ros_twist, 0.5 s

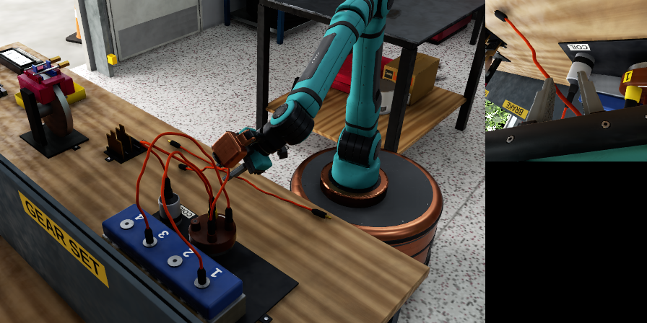R 704 315 134, 66 -33 -67, -8 86 -50, 31. Camera 1065 1336 929, -30 -76 -58, -93 38 -1

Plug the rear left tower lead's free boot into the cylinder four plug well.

twist: {linear: {x: 0.062, y: -0.221, z: -0.070}, angular: {x: 0.57, y: -0.43, z: -1.55}}
gripper: {position: 0.031}
